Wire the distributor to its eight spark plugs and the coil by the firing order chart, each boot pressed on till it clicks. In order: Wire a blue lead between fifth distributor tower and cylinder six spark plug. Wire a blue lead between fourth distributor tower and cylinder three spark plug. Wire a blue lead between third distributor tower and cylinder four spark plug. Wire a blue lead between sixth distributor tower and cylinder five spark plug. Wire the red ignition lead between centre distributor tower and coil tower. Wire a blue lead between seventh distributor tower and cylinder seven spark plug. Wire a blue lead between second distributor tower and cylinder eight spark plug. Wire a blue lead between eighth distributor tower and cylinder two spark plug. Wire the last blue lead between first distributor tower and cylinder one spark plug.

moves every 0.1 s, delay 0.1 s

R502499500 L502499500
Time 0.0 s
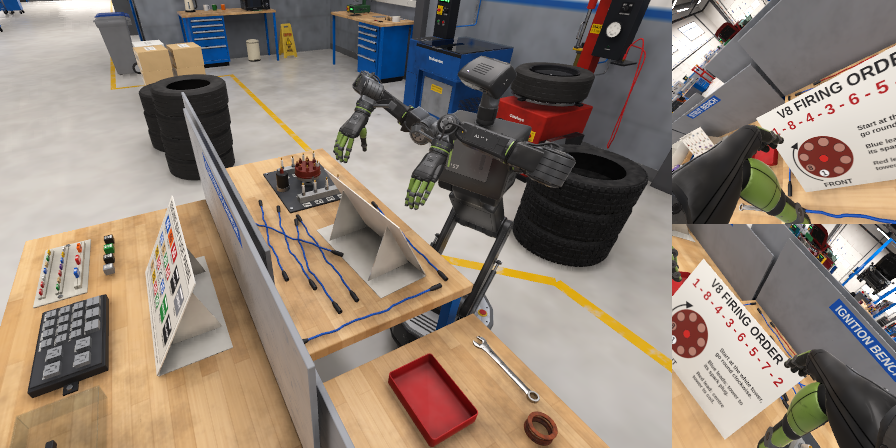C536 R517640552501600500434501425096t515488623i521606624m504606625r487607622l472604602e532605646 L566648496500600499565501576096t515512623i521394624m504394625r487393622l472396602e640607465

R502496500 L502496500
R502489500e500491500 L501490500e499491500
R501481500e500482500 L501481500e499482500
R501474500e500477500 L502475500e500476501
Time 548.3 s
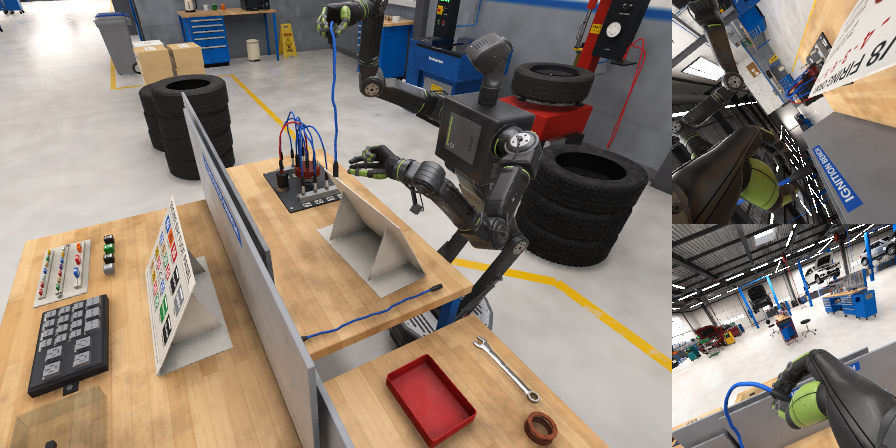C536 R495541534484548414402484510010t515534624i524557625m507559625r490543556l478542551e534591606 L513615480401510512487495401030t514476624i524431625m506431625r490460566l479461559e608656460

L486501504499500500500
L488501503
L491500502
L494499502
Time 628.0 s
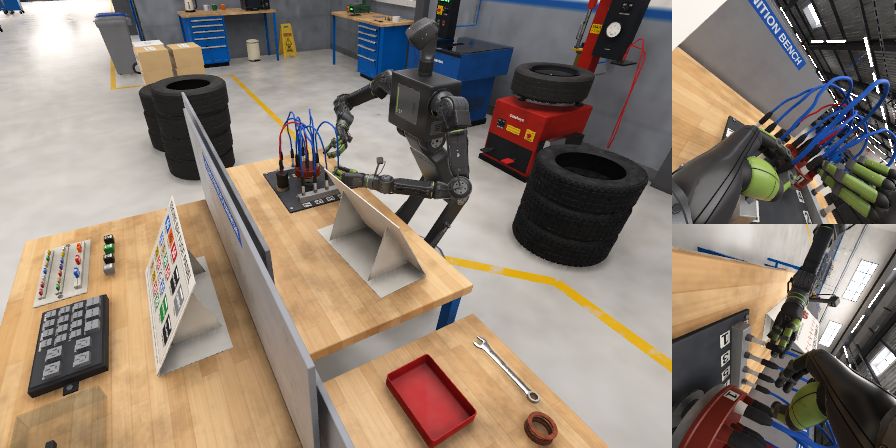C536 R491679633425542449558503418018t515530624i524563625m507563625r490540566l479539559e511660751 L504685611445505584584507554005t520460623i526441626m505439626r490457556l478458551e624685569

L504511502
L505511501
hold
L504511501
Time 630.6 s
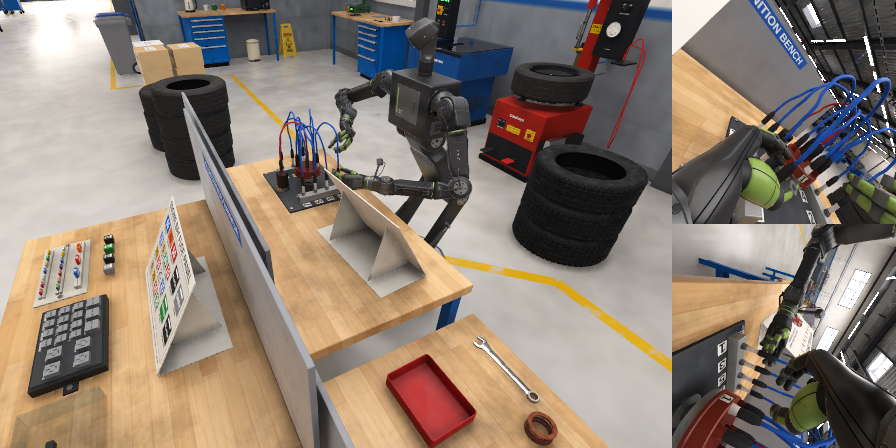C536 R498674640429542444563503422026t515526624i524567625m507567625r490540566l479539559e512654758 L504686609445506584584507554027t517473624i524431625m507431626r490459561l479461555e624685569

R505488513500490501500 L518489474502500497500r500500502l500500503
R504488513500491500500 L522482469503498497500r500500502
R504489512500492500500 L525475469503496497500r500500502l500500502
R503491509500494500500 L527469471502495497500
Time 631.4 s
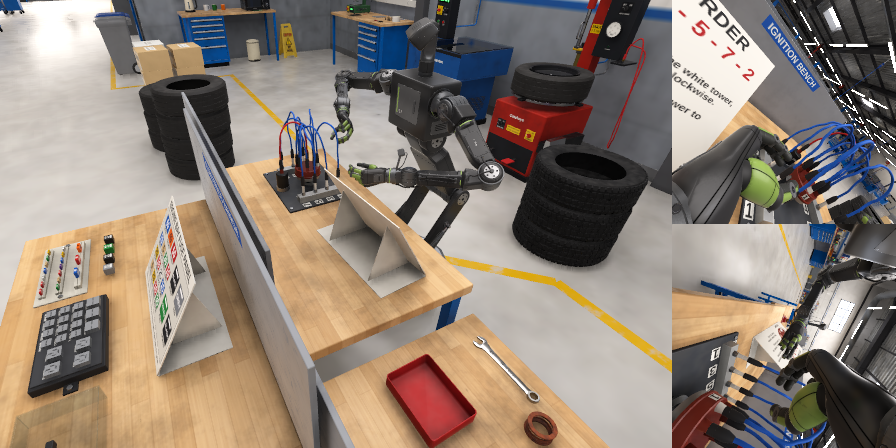C536 R501667647440542431576504436026t515526624i524567625m507567625r490540566l479539559e513632768 L521669588438506578578497562027t516474625i524432626m507432625r490459565l478461560e642661551

R500500501 L502496499
hold
hold
hold
L501499500500499500500
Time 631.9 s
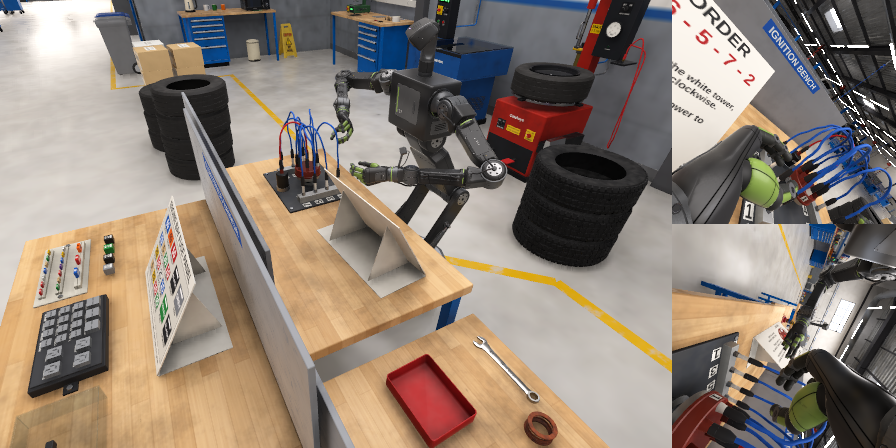C536 R500667647440542432576504436026t515526624i524567625m507567625r490540566l479539559e513632768 L522667588438506578578496563027t515474625i524432626m507432625r490460566l478461560e644659551

hold
hold
hold
hold
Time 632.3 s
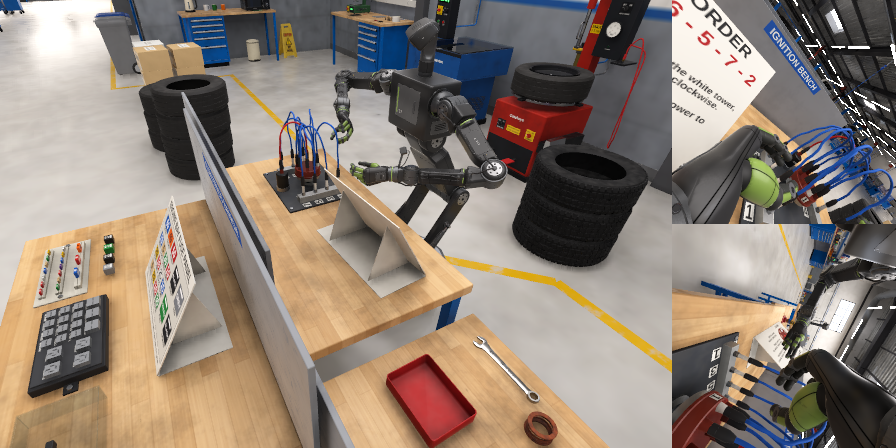C536 R500667647440542432576504436026t515526624i524567625m507567625r490540566l479539559e513632768 L522667587437506577577496563027t515474625i524432626m507432625r490460566l478461560e644659550

hold
hold
hold
hold
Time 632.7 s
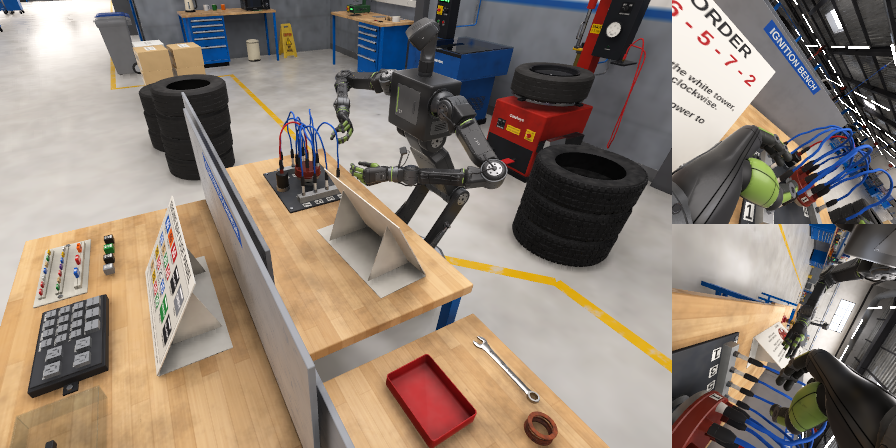C536 R500667647440542432576504436026t515526624i524567625m507567625r490540566l479539559e513632768 L522667587437506577577496563027t515474624i524432626m507432625r490460566l478461560e644659550

hold
hold
hold
hold
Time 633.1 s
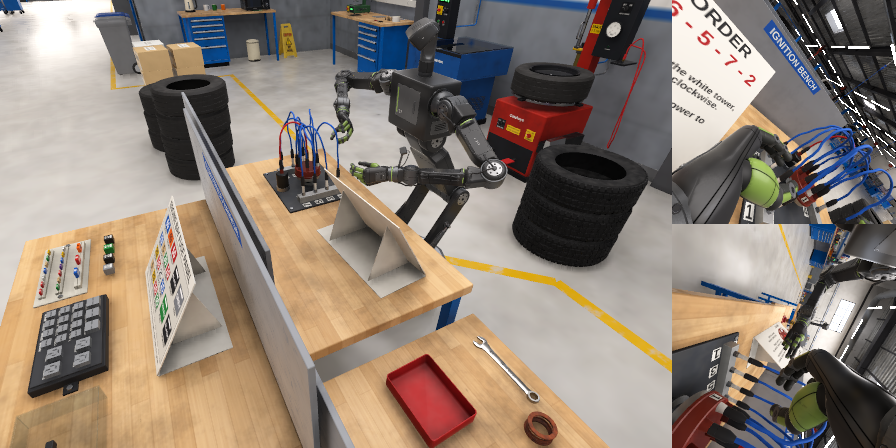C536 R500667647440542432576504436026t515526624i524567625m507567625r490540566l479539559e513632768 L522667587437506577577496563027t515474624i524432626m507432625r490460566l478461560e644659550

done
